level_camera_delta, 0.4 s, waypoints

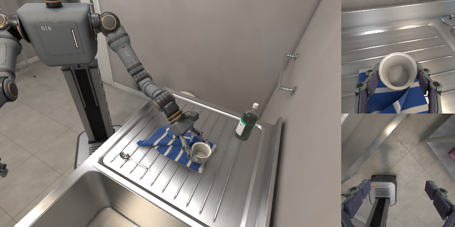R -540 540 278, 0 100 0, -96 0 -28, 106. L 138 547 408, 61 60 -52, -64 0 -77, 68. Camera 601, 3 67 75, 100 -5 0

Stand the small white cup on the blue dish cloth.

R500500500500500500500 L500501498500500500498
